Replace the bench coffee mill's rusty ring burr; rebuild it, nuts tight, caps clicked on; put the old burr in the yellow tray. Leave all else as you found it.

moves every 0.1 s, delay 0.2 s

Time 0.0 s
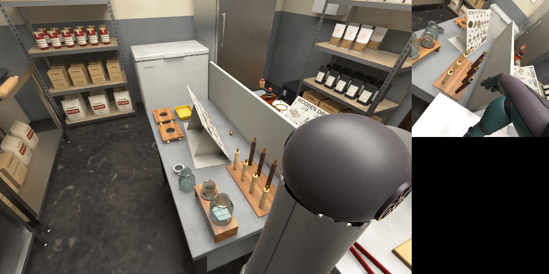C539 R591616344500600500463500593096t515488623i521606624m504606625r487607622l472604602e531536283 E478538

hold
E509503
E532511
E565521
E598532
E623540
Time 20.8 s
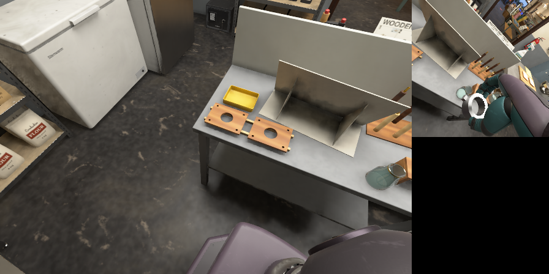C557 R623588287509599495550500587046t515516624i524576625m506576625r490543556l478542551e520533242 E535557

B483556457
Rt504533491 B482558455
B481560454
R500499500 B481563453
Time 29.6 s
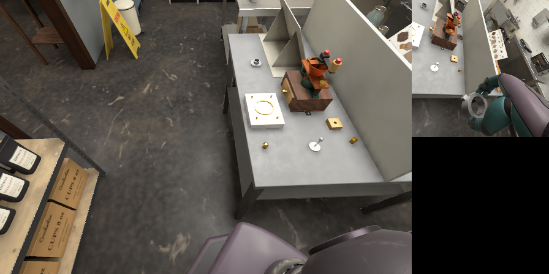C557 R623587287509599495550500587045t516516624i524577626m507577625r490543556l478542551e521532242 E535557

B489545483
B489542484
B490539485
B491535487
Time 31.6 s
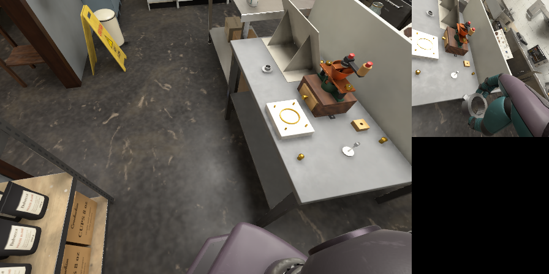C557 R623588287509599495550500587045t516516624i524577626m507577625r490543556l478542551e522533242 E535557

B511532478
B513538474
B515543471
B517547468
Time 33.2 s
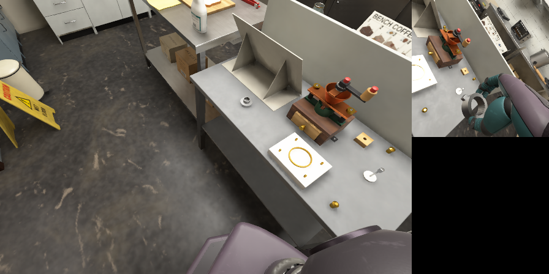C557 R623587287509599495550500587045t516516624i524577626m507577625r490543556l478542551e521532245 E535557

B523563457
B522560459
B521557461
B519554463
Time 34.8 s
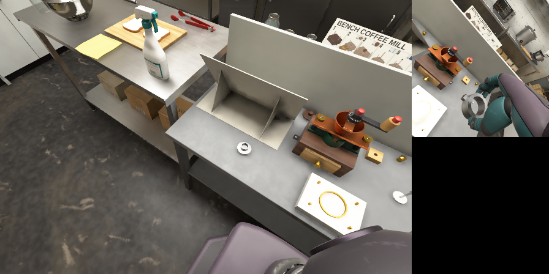C557 R623587287509599495550500587045t516516624i524577626m507577625r490543556l478542551e523532241 E535557

hold
E495499
E474496
E443491
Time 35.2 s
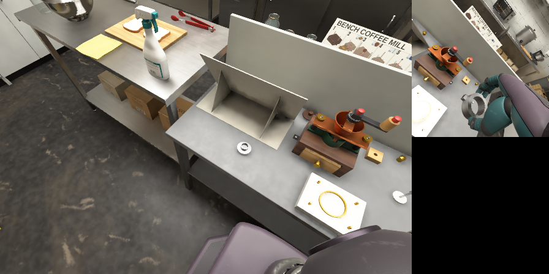C557 R623587287509599495550500587045t516516624i524577626m507577625r490543556l478542551e523533241 E535557

Rm499484496 E409486
E385482
E377481
E387482
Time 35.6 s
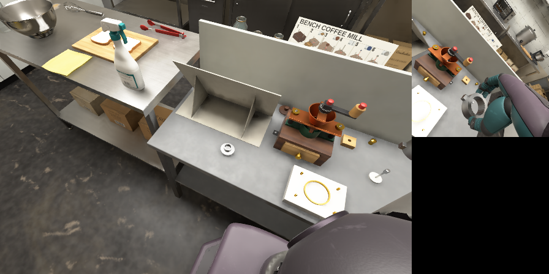C555 R605588316510599497526500597045t516516624i524577626m507577625r490543556l478542551e520533246 E520555

E414486
hold
hold
hold
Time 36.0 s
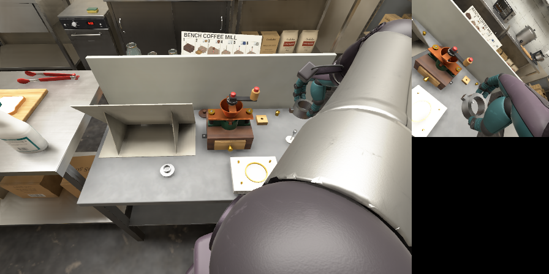C551 R557590353510599502480500598045t516516624i524577626m506577626r490543556l478542551e511535253 E494550

hold
hold
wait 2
R507508505500498500500
R514519512500495500500
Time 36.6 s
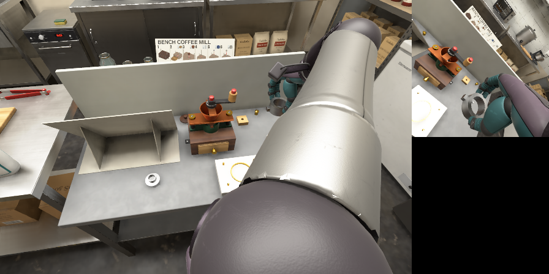C550 R551590356510599502476500597045t516516624i524577626m506577626r490543556l478542551e510535253 E491550

R523533520500492500500
R529542526500490500500
R532548529500489500500
R533550531500488500500
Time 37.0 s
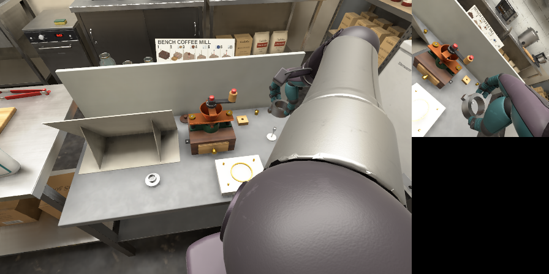C550 R556597360510599503470500595045t516516624i524577626m506576626r490543556l478542551e522532259 E491550

R534551531501488499500
R533551531501488499500
R533551531501488499500
R533550531501488500500e567521541
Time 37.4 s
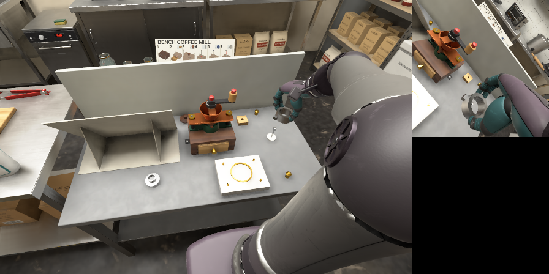C550 R567614371509599504457501590045t516516624i524577626m506577626r490543556l478542551e543532273 E491550

R533550531501488500500
R534550530501488500500
R533550530501488499500
R533550530501488499500
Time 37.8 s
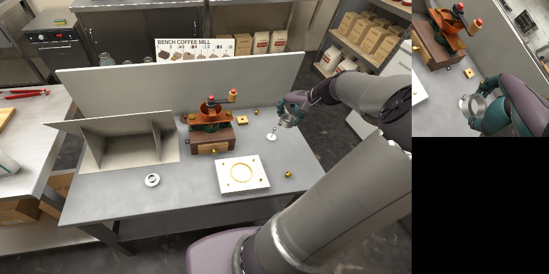C550 R576630380509599505446500584045t516516624i524577626m506577626r490543556l478542551e560537284 E491550

R532550530500489499500
R532550530500489500500t502532492i498483496
R531552529501489500500
R528552526501489500500
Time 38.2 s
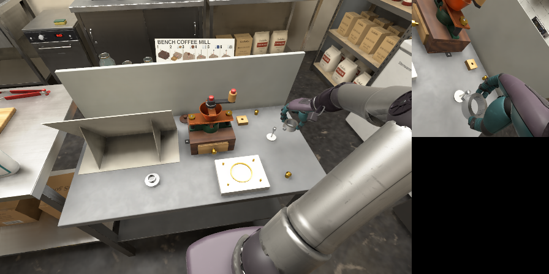C550 R589649392509599507434501575045t516516624i524577626m506577626r490543556l478542551e581555301 E491550

R521549519501492499500
R513544511
R505533504500498499500
R501523501
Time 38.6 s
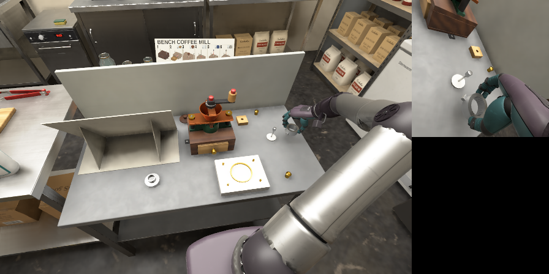C550 R598667401508599508425500567046t516516624i524576625m506576626r490543556l478542551e591571311 E491550

R499511500
R499504499
hold
hold
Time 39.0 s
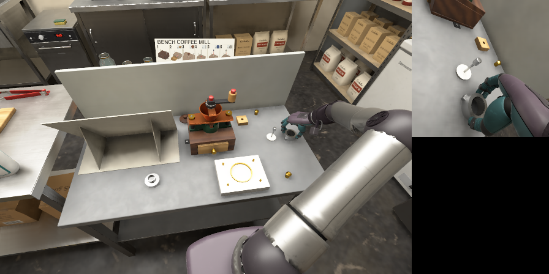C550 R599675402508599508425501566046t516516624i524576625m506576626r490543556l478542551e592575313 E491550

R500500499t500517497i499492499m500492498
R500500499500499500500t500499500i500499500m500499500
Rt500498500i500502500m500502500
R500497499t500496500i500504500m500504500
R499487499t500491500i500511500m500510500r500499502l500499501
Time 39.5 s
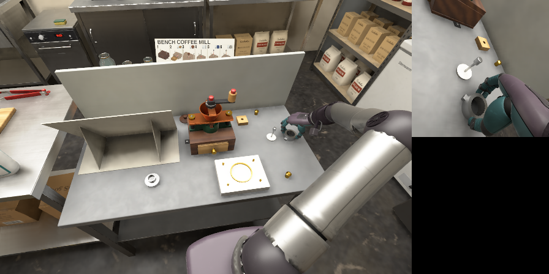C550 R599675402508599508424501565048t516514624i524577625m506577626r490543556l478542551e593576313 E491550

R499474499500501500500t500480499i500522499m500522499r500497503l501497503
R499467499t500476498i500523499m500526499r500498506l500499504
R499467499i499515499r500499504l500499503
R499477499t499492499i500508499r500500503l501499506
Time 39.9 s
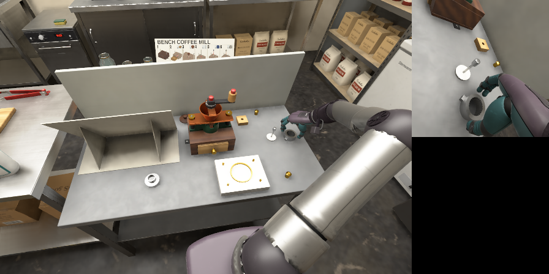C550 R599671402508599508424501566078t516500624i524594625m506593626r490540558l478540553e591572311 E491550

Rm500502500r500500502
Rr500500502
Rr500500502
Rr500500502
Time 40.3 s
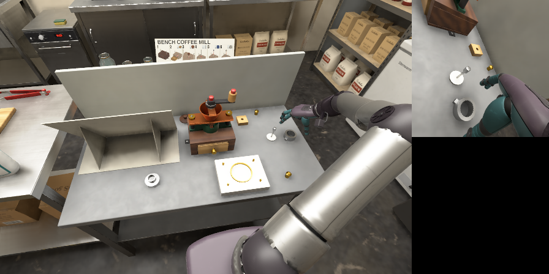C550 R599664402508599508425501566096t515487623i524606624m506606625r490540563l479539559e590569310 E491550

Rr500500502
hold
hold
R498498499
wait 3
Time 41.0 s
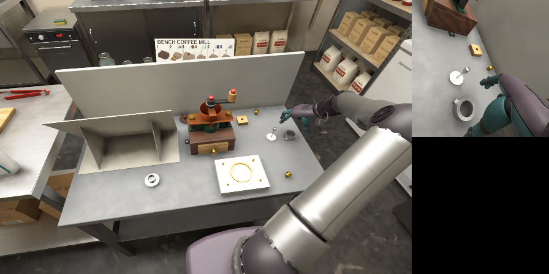C550 R599663402508599508425501566096t515488623i524606624m506606625r490540566l479539559e590569310 E491550

hold
Ri499500500m500499500
Ri497500500m499485500
Ri494500500m498453485
Ri493499500m499444465
Ri494500500m501457453
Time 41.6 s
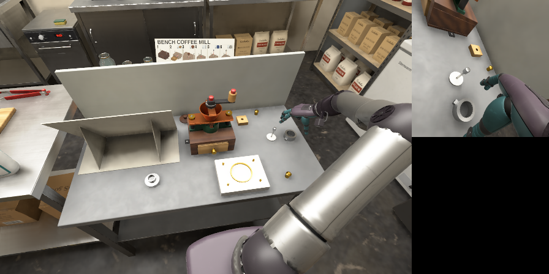C550 R598663402508599508425501566094t515488623i521606624m505587624r490540566l479539559e590569310 E491550

Rm502481463
hold
hold
hold
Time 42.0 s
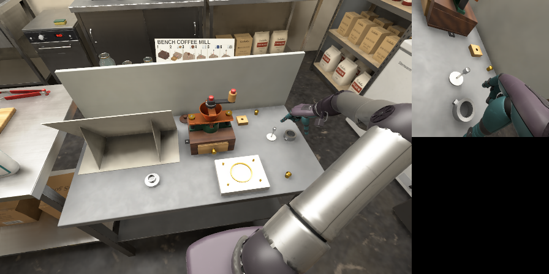C550 R598663402508599508425501566071t515488623i515604624m506544576r490540566l479539559e590569310 E491550

R490489499498501503500t500512501i500488501
R480479499496502506500
R467466499492503510500t500514501i500487501
R458458499490504513500t500512500i500489500
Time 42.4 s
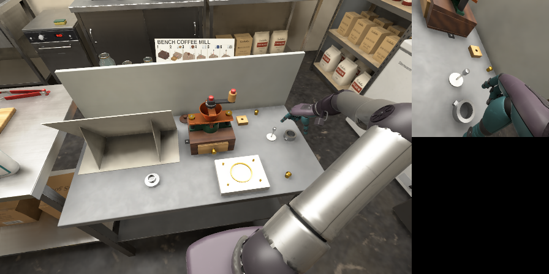C550 R596661402505600506425500567057t515497624i515594626m507543575r490540566l479539559e588567310 E491550

R453452499488505514500t500513500i500488500
R450450499488505515500t500513500i500490500
R450450499487505515500t500512500i500489500
R450450499487505516500t500510500i500488500
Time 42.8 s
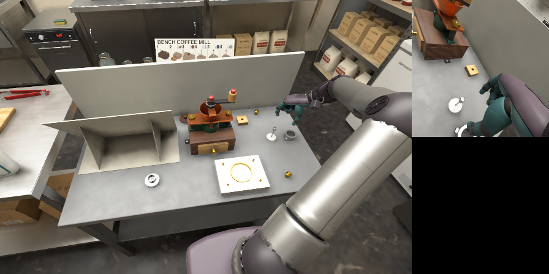C550 R583648401492600495429497570039t515509624i515582626m507543575r490540566l479539559e584563310 E491550

R450451499487505516500t500509500i500494500
R450451499487505516500t500503500i500497500
R450451499488504516500t501505499i501491498m500500499
R450451499488504516500t500502500i500497500m499500500
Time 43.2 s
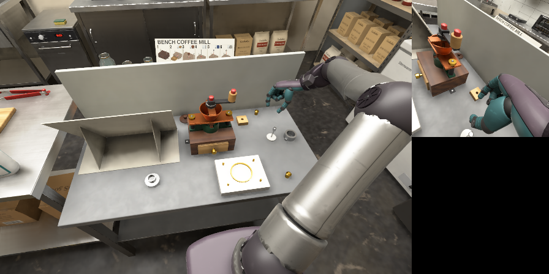C550 R563629401471594480434496575021t515522624i515572626m507543574r490540566l479539559e576557311 E491550

R450451499488505516500t501509498i501490498m500500499r500500499l500501499
R450452498487505516500t500501501i499503501m500500501r500500501l500501500
R448455498487505516500
R446460498487505516500i499505501l500500501
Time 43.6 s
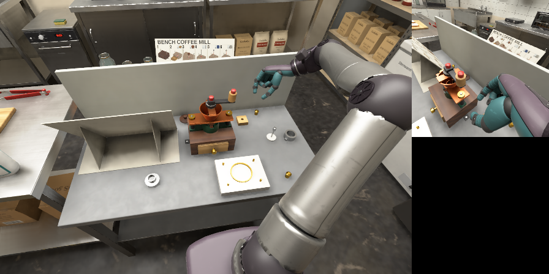C550 R545612400453583469439495579011t516528623i516564625m506543574r490540565l479539559e571554311 E491550

R442475498486505517500t500498500
R439492498486505518500
R438511498486505518500
R441524498487505516500
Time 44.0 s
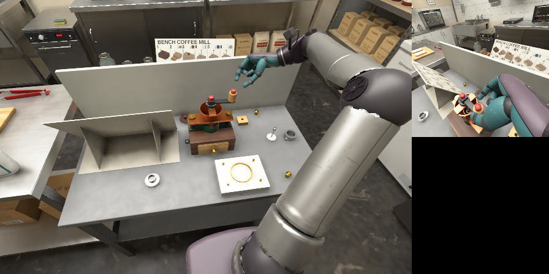C550 R526602399437566460445497583017t515524625i515569626m506543575r490540566l479539560e568553312 E491550

R450527498489505513500
R462524498492504510500
R478514498
R490507498
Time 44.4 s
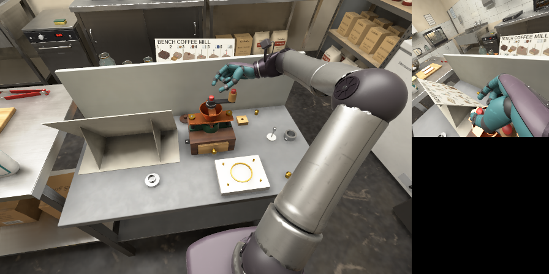C550 R507609399425549456449500586017t515524624i515569626m506543575r490540566l479539560e567556316 E491550

hold
hold
hold
hold
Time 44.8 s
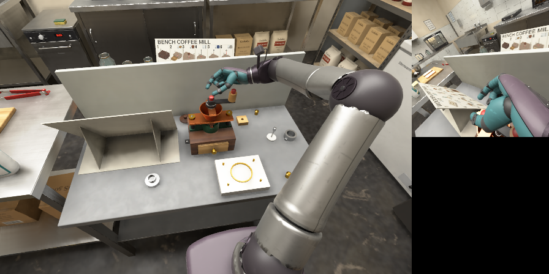C550 R505611399423547456450500587017t515524624i515569626m506543575r490540566l479539560e568556317 E491550

hold
R501508498500501500500
R502516498500502501500
R502523498
R501523499
R500516499
R500508499
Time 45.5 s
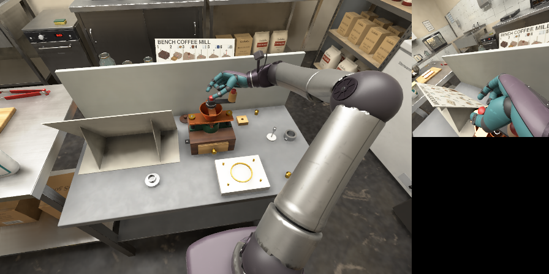C550 R505616399422546457452500588017t515524624i515569626m506543575r490540566l479539560e569558318 E491550

hold
hold
hold
Rt500506500i500494500
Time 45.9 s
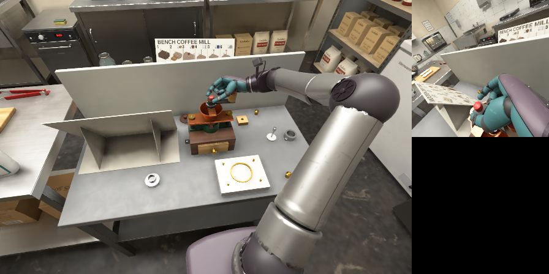C550 R505620399422546457452500588017t515524624i515569626m506543575r490540566l479539560e570559319 E491550

hold
Ri500494500
Rt500504500i501494500
Rt500504500i501494500
Rt500504500i501494500
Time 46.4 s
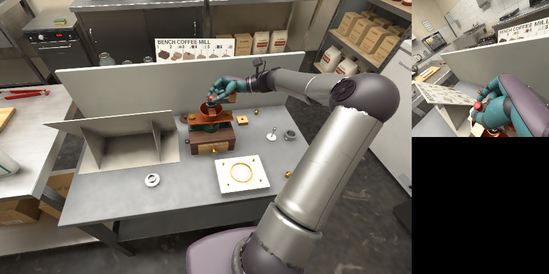C550 R505620399422546457452500588008t515530624i515562626m506543575r490540566l479539560e570559319 E491550

Rt500506498i501493497m500500499r500500499
Rt502518493i503481492m500500497r500500497l500500498
Rt503530487i505471485
Rt504532485i506469484m500500497r500500497l501500497
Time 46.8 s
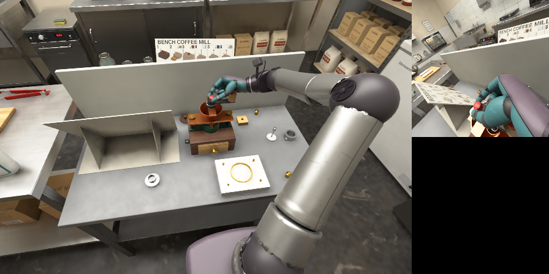C550 R505620399422546457452500588005t515532624i516559625m506543574r490540565l479539559e570559319 E491550

Rt504531486m500500497r500500497
R501499499499499502500m500500497r500500497l501501497
R502499499498498503500m500500497r500500497
R502499500497498504500m500500497r500500497l500500498
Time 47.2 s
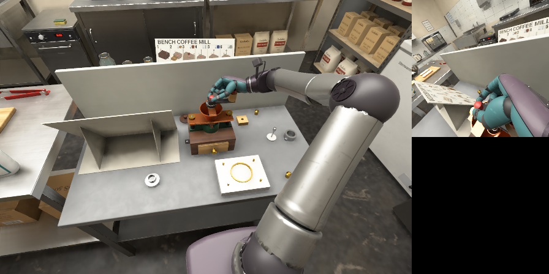C550 R505620398422546457452500587003t515533623i516558625m507544570r490540562l479540556e570559319 E491550

R502498500497499504500m500500497r500500497l500500498
R502497500497500504500
R502497500497501504500m500500497r499501498l500501498
R501497499497501503500
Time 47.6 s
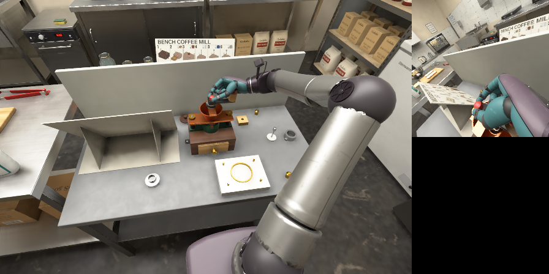C550 R505620398421540454450501587003t514533624i516559625m507544567r491540558l479540553e571562320 E491550

R502497499497501503500
Rt506530487m500501498r500501499l500501499
R502499500499500502500
hold
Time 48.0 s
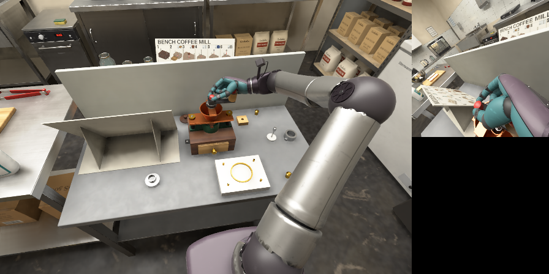C550 R506619398419536454451502587003t514534623i516559625m507544564r490541557l478541552e572562321 E491550

Rr500502499l500500499
hold
hold
R501488499t504528488i506471486
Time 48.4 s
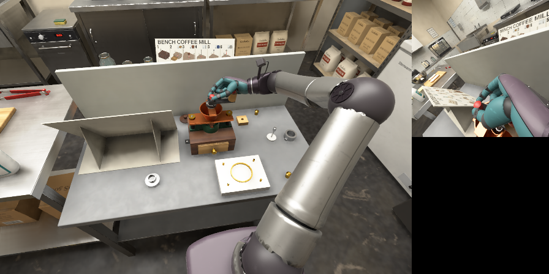C550 R506619399419536453451502587003t516534624i516559625m507545563r490543556l478542551e572563321 E491550

R501474498500501500500t504527489i506472487
R505458496500503500500t503525489i505473487
R511451491500505500500t503525490i505474488
R525459482500507500500t503524490
